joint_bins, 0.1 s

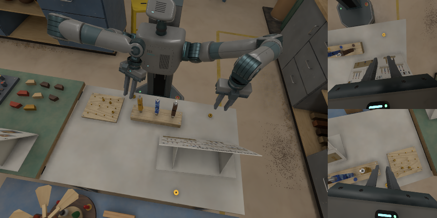R joints 133 26 -97 123 -71 91 117, 478 -103 996, 36 -15 -92, -41 -91 0, 26. L joints 147 48 -121 92 -54 103 39, 524 358 1085, 0 0 -100, -1 100 0, 36. Torso joints 484. Base. Camera 998 111 1756, -52 -2 -85, -15 99 7

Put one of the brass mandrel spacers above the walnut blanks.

123 137 123 132 120 127 128 53 128 128 128 128 128 128 128 72 128 128 128 128
